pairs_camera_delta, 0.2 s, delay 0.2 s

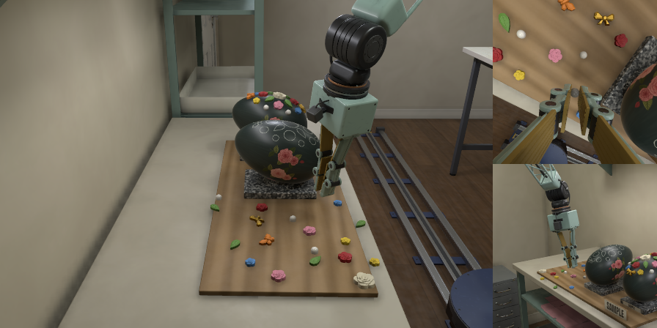R 183 47 1014, -7 82 57, -42 -54 73, 13. Base. Camera 1446, -1 -90 -43

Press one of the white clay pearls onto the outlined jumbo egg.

position x=+2 y=+58 z=+21 rotation rx=-9.0 ry=+1.7 rz=-3.6 grip=-4 | base forward=+0 left=+0 turn_left=+0.0
